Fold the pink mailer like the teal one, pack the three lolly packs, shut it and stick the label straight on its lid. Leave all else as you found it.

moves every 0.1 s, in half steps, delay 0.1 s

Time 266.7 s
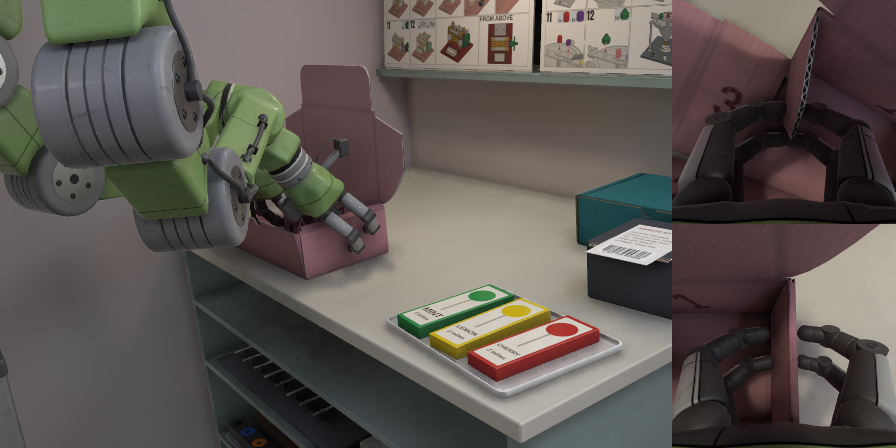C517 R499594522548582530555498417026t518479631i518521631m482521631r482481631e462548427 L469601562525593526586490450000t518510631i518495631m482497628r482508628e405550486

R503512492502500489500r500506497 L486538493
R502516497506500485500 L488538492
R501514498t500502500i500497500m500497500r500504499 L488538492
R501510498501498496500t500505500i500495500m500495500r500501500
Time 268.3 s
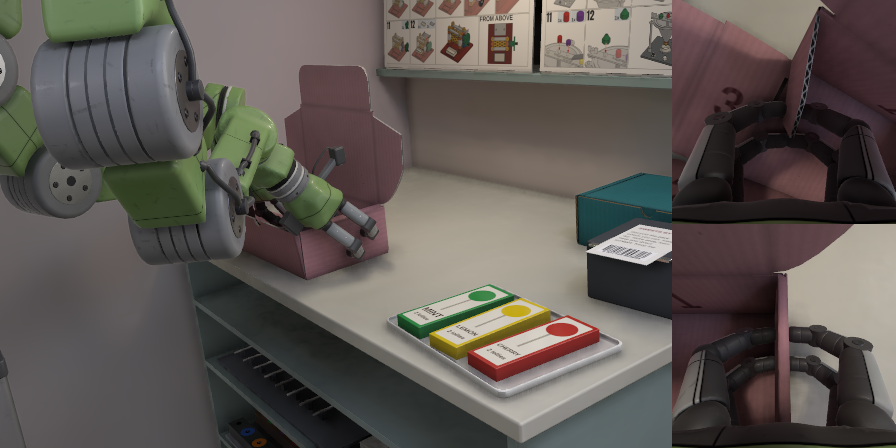C517 R500596521555577533555496417008t518486629i518510629m482509629r482483629e461549424 L469601562526593527586491450000t518510631i518495631m482498627r482509628e405550486

hold
R496502502t500510494i500486492m500486492r500514492
R498508499505500493500t500508495i500487493m500488493r500512493
R502514494506502487500i500489494m500489494r500511494
R501520491507500486500t501507495i500490494m500490495r500510495
R500528490507500486500m500491496
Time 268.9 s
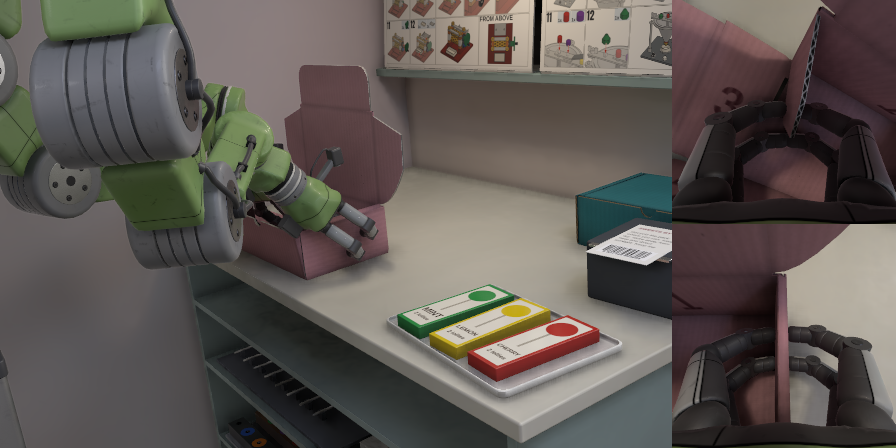C517 R500596521558573535555497416007t518486630i518509629m482509628r482483629e461550422 L469601562526593527586490450000t518510631i518495631m482498627r482509628e405550486

R500536490507500486500t500506496m500491495
R499542487507500483500i500491494
R499544487m500491495r500509495
hold
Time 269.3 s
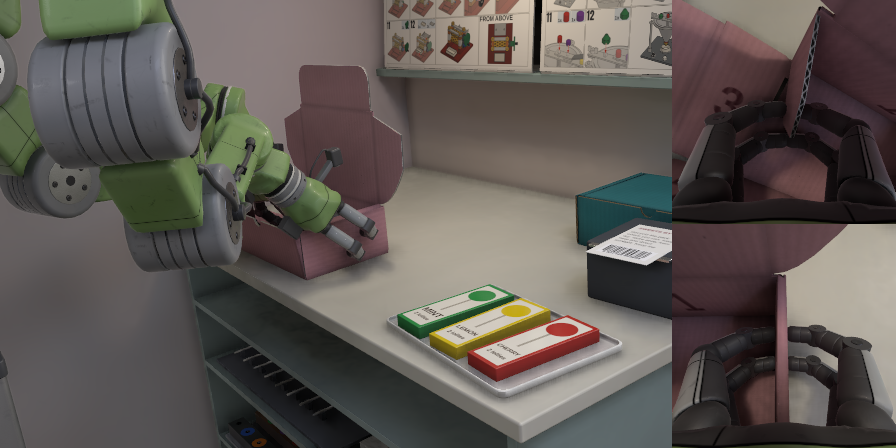C517 R500596521558573537555498417007t518486630i518509629m482509628r482483629e461550422 L469601562526593527586491450000t518510631i518495631m482498627r482509628e405550486

Ri500491494
Rt500504498i500493496m500493497r500507497
Rt500501499i500498499m500498499r500502499
Rt500499500i500501500m500501500r500499500
Rt500498500i500501500
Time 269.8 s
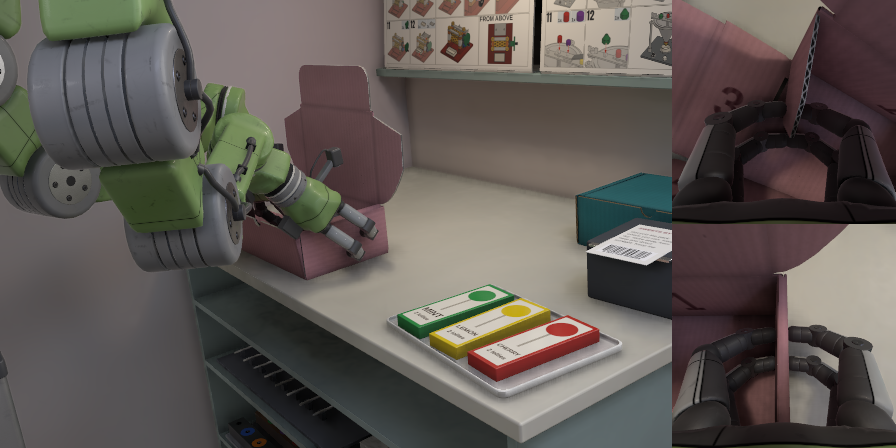C517 R500596521557573537556499417009t518486630i518511630m482510629r482483629e461550422 L469601562526593527586491450000t518510631i518495631m482498627r482509628e405550486

Rt500498500i500501500m500501500r500498500
Rt500497500i500502500m500502500r500498500
Rt500498500r500498500
Rm500502500
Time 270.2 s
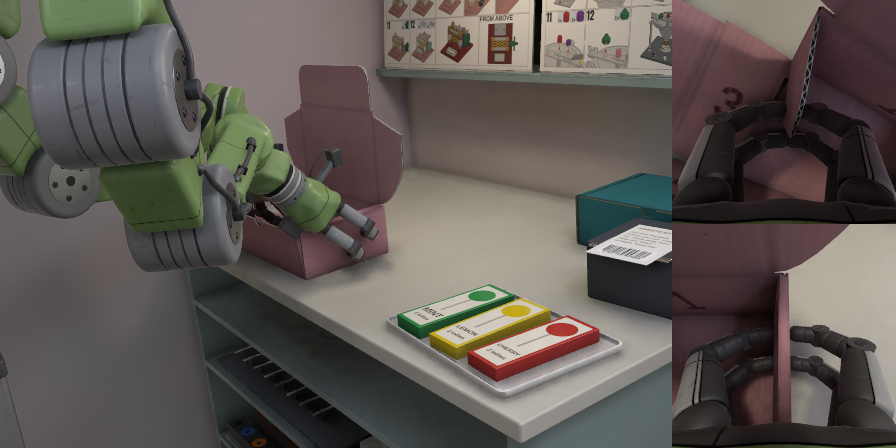C517 R500596521557574537556499417014t518483630i518513630m482512629r482480629e461550422 L469601562526593527586490450000t518510631i518495631m482498627r482509628e405550486

Rm500501500r500499500
hold
hold
hold
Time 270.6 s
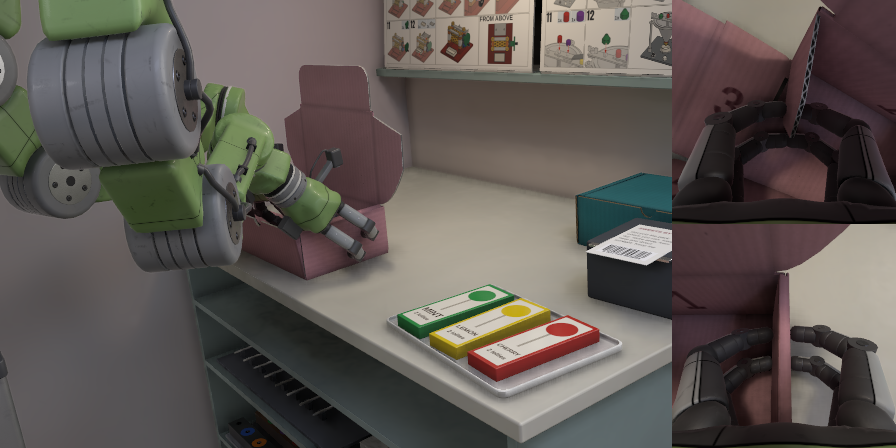C517 R500596521557574537556499417015t518482630i518513630m482513629r482479629e461550422 L469601562526593527586490450000t518510631i518495631m482498627r482509628e405550486

R505522489498504492500
R505504493491504503500t501503501i500498501m500500502r500499501
R506496499497502498500t501501501i500496501m500497502
hold
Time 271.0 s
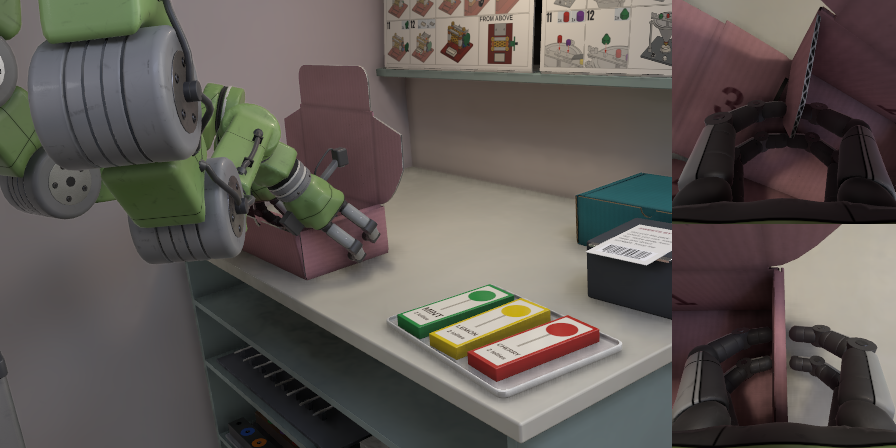C517 R500596520553578532555496417012t519483631i518511631m482512630r482478630e461549424 L469601562526593527586490450000t518510631i518495631m482498627r482509628e405550486

R501498503505500493500i500495500m500496500 L488538492498500499500
Ri500495500m500495500
Ri500495500m500495500
Ri500500499m500495500
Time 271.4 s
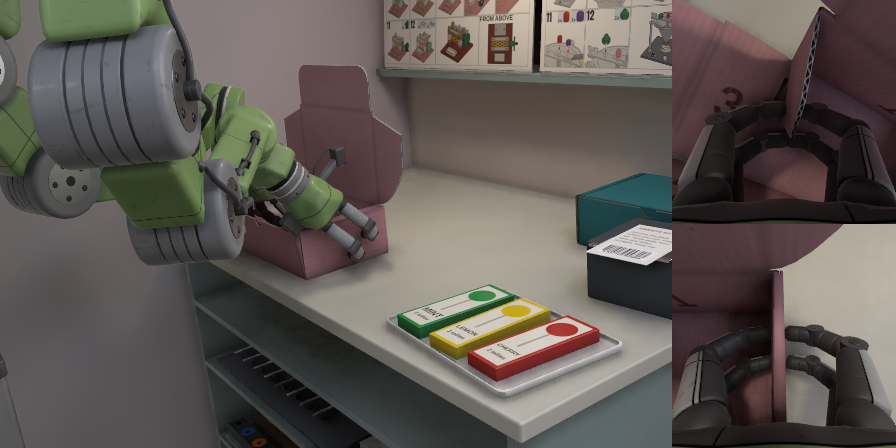C517 R500596520555577533555496416009t519482631i518507631m482507631r482478630e461550423 L469601562526593527586490450000t518510631i518495631m482498627r482509628e405550486

Rt500506497i500494496m500496497r500506498
Rt500513492i500484488m500486489r500518491
Rt500519488i500475480m500478481r500526484
Rt500519488i500475479m500477481r500523485
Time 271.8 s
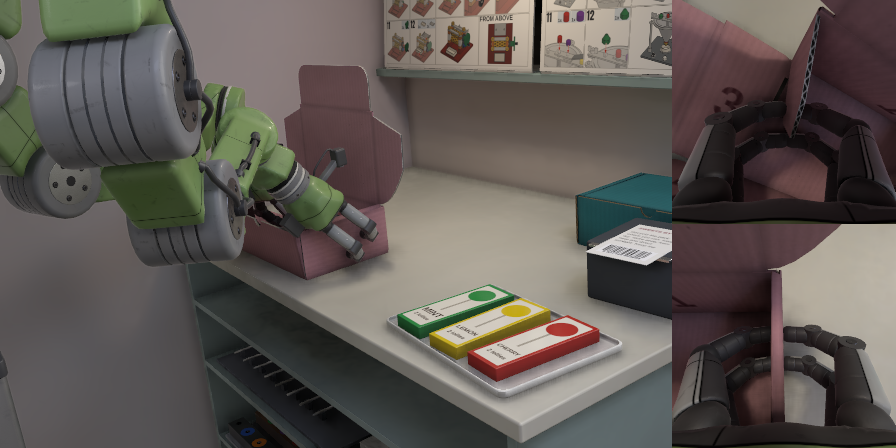C517 R501596520555577533555496416004t519485630i518505629m482505629r482484628e461550423 L469601562526593527586490450000t518510631i518495631m482498627r482509628e405550486

R499496504
R499498504t499518488r500522486
R501504503505500493500
R499510502508500488500
R497518501509500487500 L488538492
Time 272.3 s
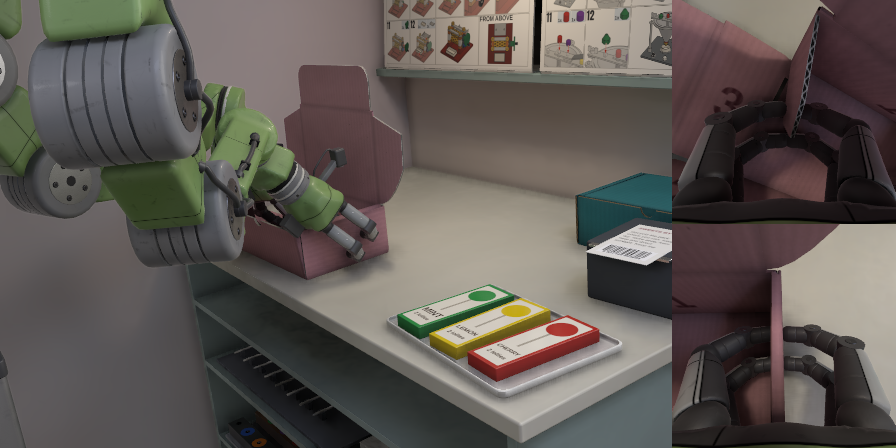C517 R501596520557574535555497416004t518485631i518505630m482505629r482484628e461550422 L469601562526593527586490450000t518510631i518495631m482498627r482509628e405550486

R497524498509500484500
R496532495507500483500t500518486r500523485
R496540495507500483500
hold
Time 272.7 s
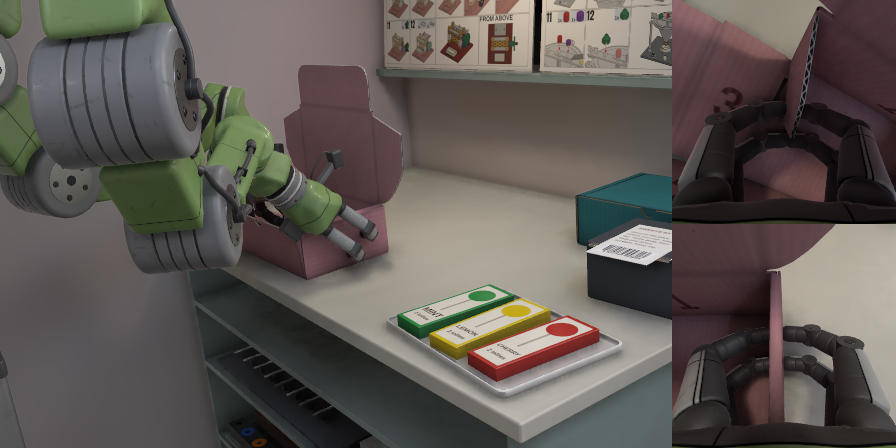C517 R501596520557573537555499417004t517485631i518505630m482505629r482484628e461551421 L469601562526593527586491450000t518510631i518495631m482498627r482508628e405550486

R497540493
hold
Rt502515490i500480484m500481486r500517489
Rt501505497i500492495m500493496r500507497
Rt500499500i500499500m500499500r500500501
Rt499498500i500501500m500501500r500499500
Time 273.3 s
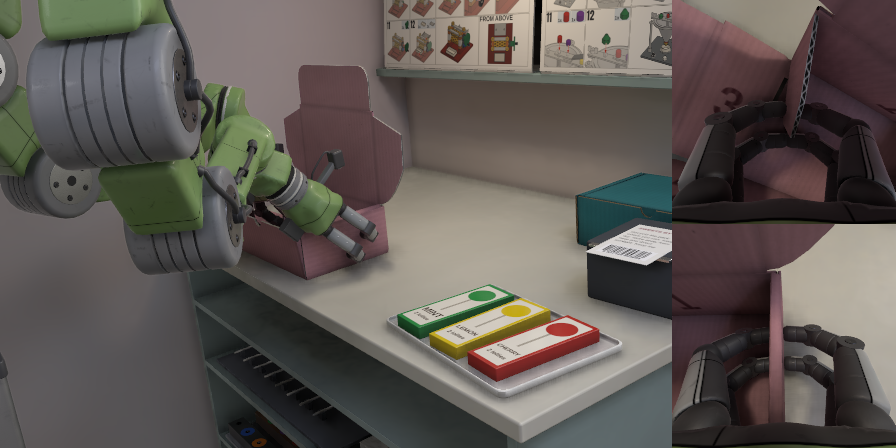C517 R501596520557573538556499417005t517485631i518506631m482506629r482485629e461551421 L469601562526593527586491450000t518510631i518495631m482498627r482508628e405550486

Rt499497500i500501500m500501500r500497500
Rt500497500i500501500m500501500r500497500
Rt500498500m500501500r500497500
R498540489504504481500t500501500
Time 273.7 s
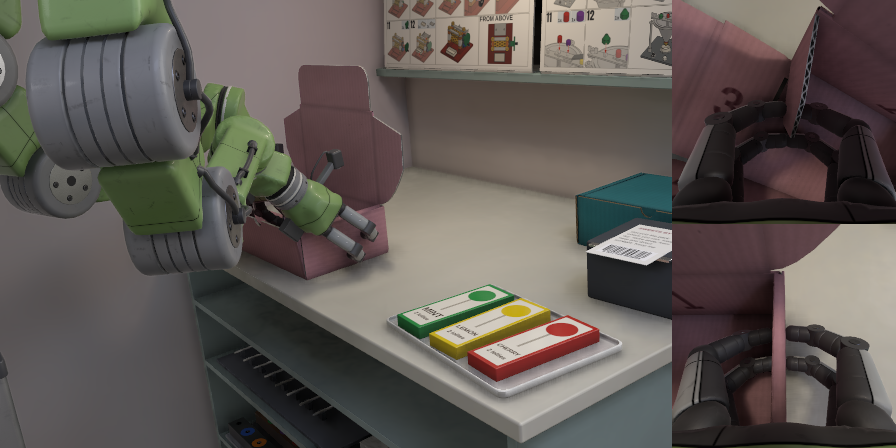C517 R500596521557573539557500418012t517482631i518509631m482509629r482481629e461551421 L469601562526593527586490450000t518510631i518495631m482498627r482509628e405550486

Rt500503500i500500499
Rr500500499
hold
hold
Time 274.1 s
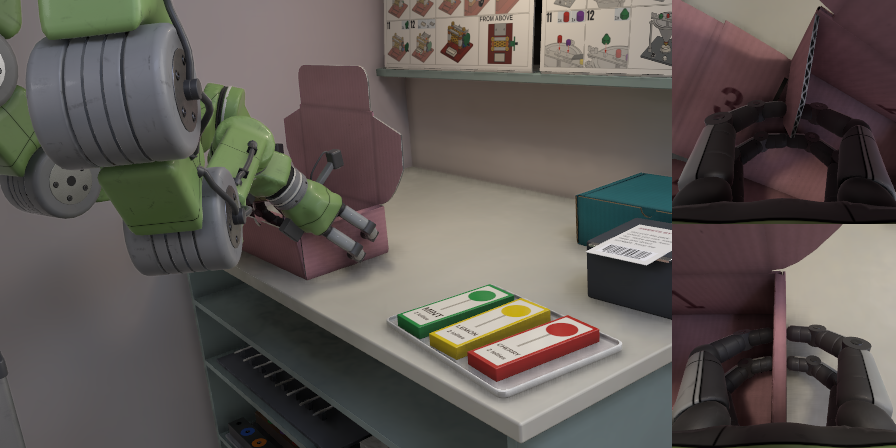C517 R500596521557573539557500418010t517484631i518510630m482509629r482480629e461551421 L469601562526593527586490450000t518510631i518495631m482498627r482509628e405550486

Rr500501500
Ri500498499
hold
Rt499501499i500498500
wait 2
Rm500499500
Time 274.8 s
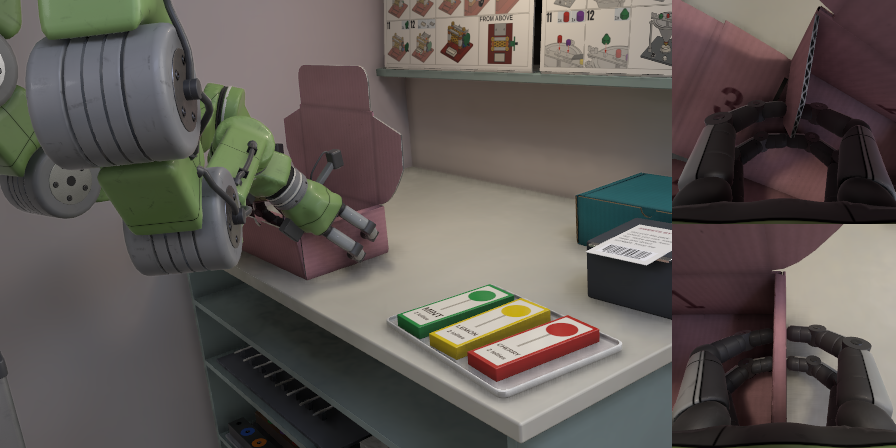C517 R500596521557573539557499418009t516484631i518509631m482509629r482481628e461551421 L469601562526593527586490450000t518510631i518495631m482498627r482509628e405550486

Rt500502499i500498499
hold
hold
Rt501501499
Ri500497499r500501500
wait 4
Rt501502499
hold
Rt501502500
hold
Rt500501500
Rt500501500
Rr500501500
Rt500501500
Rt499501501m500499501
hold
hold
Rt499500500i500497499
Rm500499500
Rr500501500
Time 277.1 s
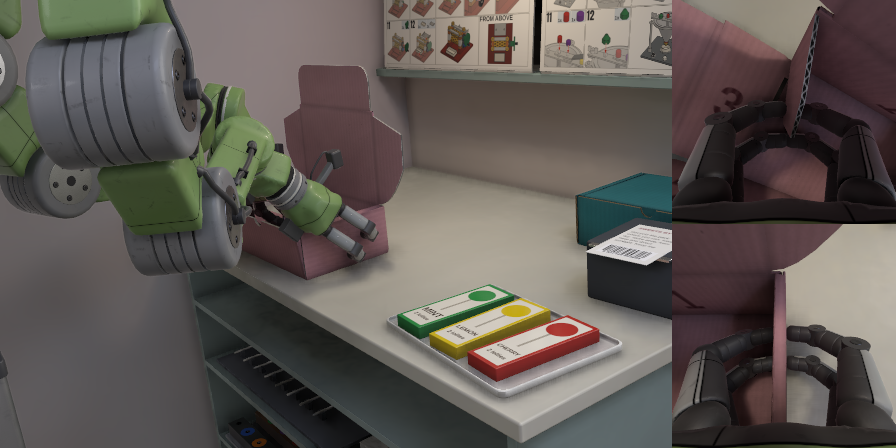C517 R500596521557573539557500418009t517484633i518509630m482509629r482482629e461551421 L469601562526593527586490450000t518510631i518495631m482498627r482509628e405550486

Rt500500501
hold
hold
hold
hold
Rm500499499
Ri500497498
hold
hold
hold
Rm500499500
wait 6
Rt501500501
hold
hold
hold
hold
Rr500501499
hold
hold
Rt499500500
hold
hold
hold
Rr500501500
Rt499499500
hold
hold
Rt501501499i500497499
Rt501501498
Rt501501498
hold
hold
Rt500501499
hold
Rt500502499
hold
Rt501502499
hold
Rt501501498
hold
hold
hold
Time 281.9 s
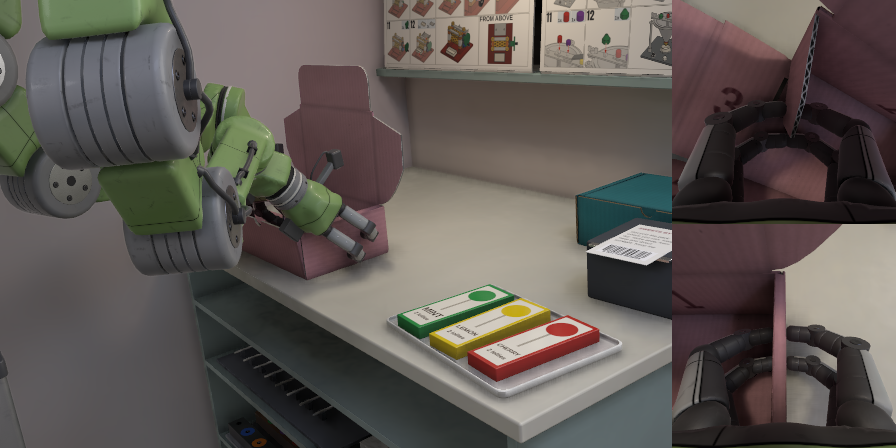C517 R500596521557573539557499418009t516484630i518509631m482509629r482482629e461551421 L469601562526593527586491450000t518510631i518495631m482498627r482509628e405550486

Rt499502499
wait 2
R500538490502506482500t500502500 Lt500487491i500519485m500515491r500480491
R502520494495506494500 Lt500493496i500510493m500508496r500490496
R502504497488506504500t502502500m500500501r500500501 Lt500501500i500501500m500501500r500499500
R503496502493504500500t502504498i500494497m500496498r500504499 Li500499500m500499500r500500501
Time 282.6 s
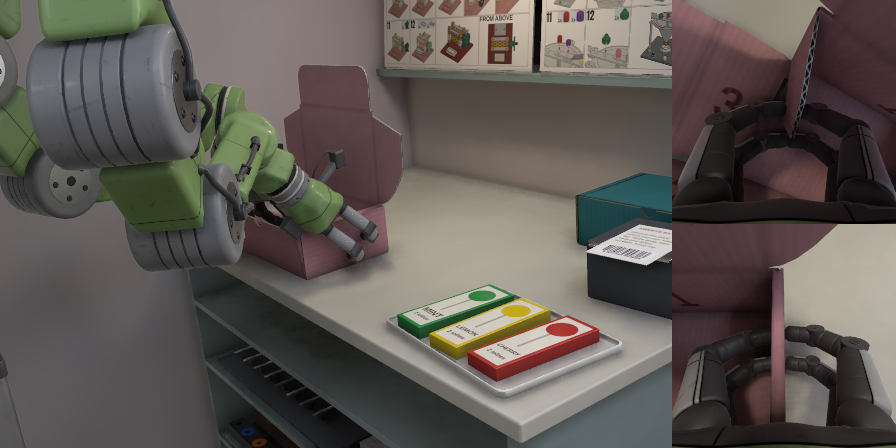C517 R500597520554578533555497417007t517485630i518507630m482508629r482482629e461550423 L469601562526593527586490450000t518510631i518495632m482499626r482510627e405550486

Rt502507497i500491495m500492496r500509497 Lt500502500i500498500m500497501r500500501
Rt501508496i500489494m500490495r500510496 Lt500502500i500497500m500496502r500500501
Rt500507496m500492495 Lt500504500i500496500m500494502r500501501
Rm500493496r500507497 Lt500508500i500487500m500482505r500508503
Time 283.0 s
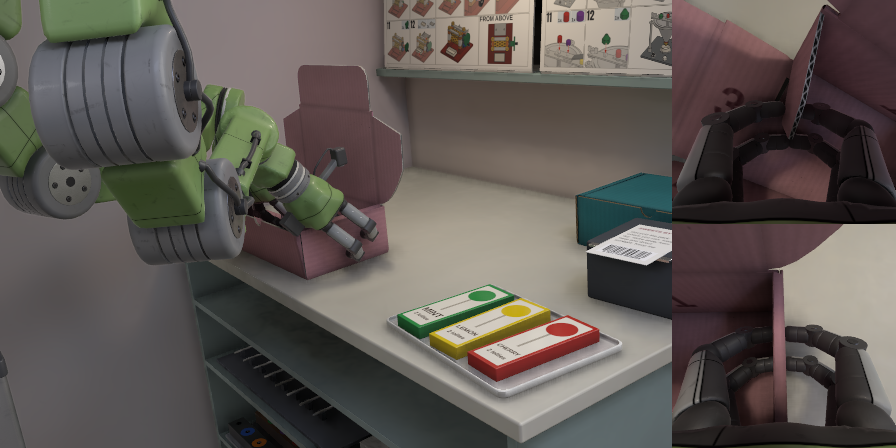C517 R501596520555577532555496416004t519486630i518506630m482506628r482485628e461550424 L469602562526593527586491450005t518513631i518492631m482499624r482512626e404550486

Ri500490493 Lt500508500i500486499m500475506r500510504
Lm500471508r500513505
Lm500470510r500514507
Li500499500m500471510r500515507
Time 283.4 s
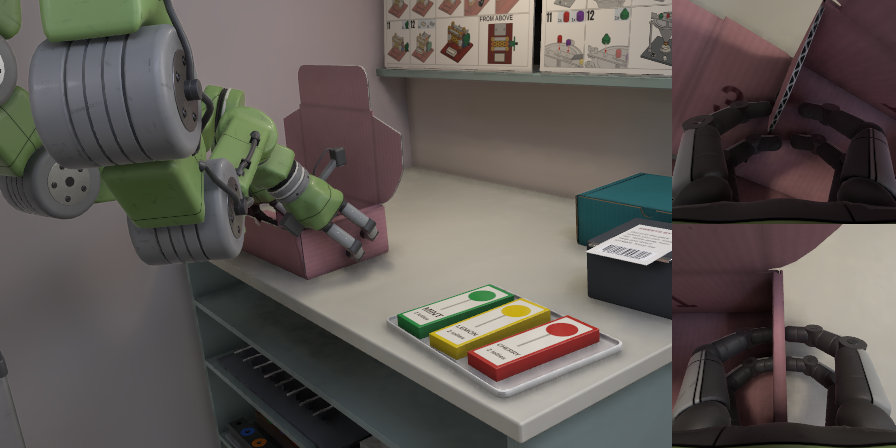C517 R501596520555577532555496416004t518486630i518506630m482506628r482485628e461550424 L469602561526593527586490450026t518521631i518479631m482489623r482516626e404550485

Lm500470511r500515508
L491528496497502501500m500470512r500515508
L496502495489506505500m500471512r500514508
L501472496482508509500m500472513r500514508
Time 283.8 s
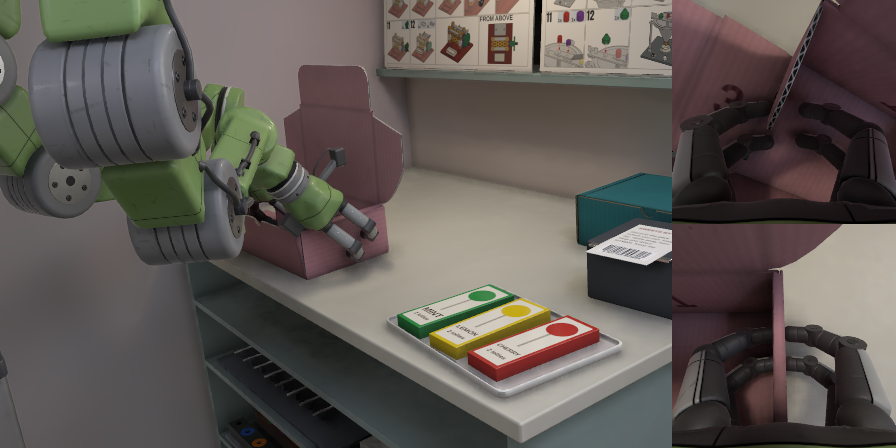C517 R501596520555577532555496416004t518486630i518506630m482506628r482485628e461550424 L468600560523595521585490449027t518522631i518479631m482470631r482530633e406549487

L500444500484508509500m500478509r500505503
R504500498 L498424503491510506500m500496503r500492498
R526500484 L492416502495510504500m500517496r500489496
R551500472502498501500 L490420500499508502500m500522495r500490497
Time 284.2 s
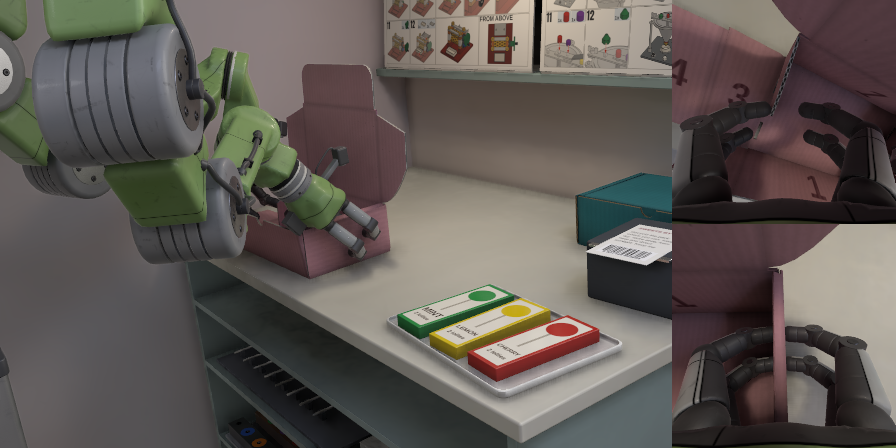C517 R505596519555577532555496417004t518486630i518506630m482506628r482485628e461550423 L467584562520597513582490444027t518522631i518479631m482466635r482524632e410544493

R563500468502496501500 L494452498m500517495r500495498
R566498470i501490494m501493496r501507497 L497484498
R566500470499498497500i501490494m501493496r501507497
R565498472501498498500i501490494m501493496r501507497
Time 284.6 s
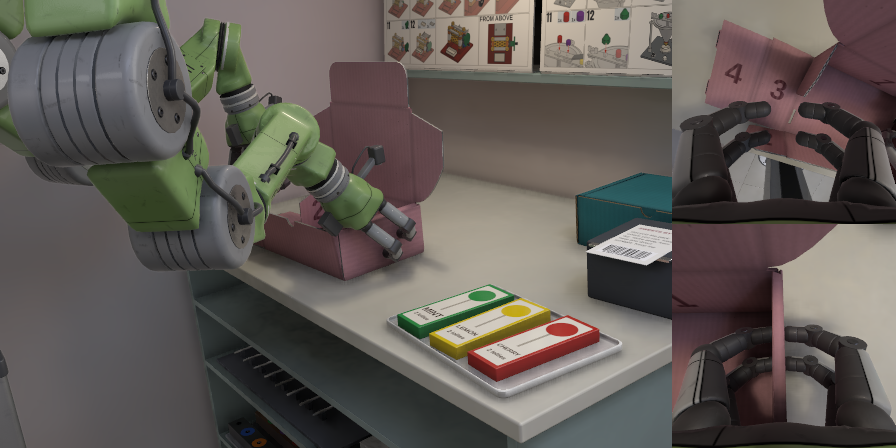C517 R520596513554577534557496418004t518486630i518506630m482506628r482485628e463550418 L467580561520597513581491443026t518521631i518479631m482478631r482521631e411542494

R564498471500498500500i502490494m501493496r501507497
R565498469500496500500i502490494m501493496r501507497
R565498469i502490494m502493496r502507497
R565498469501498498500i502490494m502493496r502507497
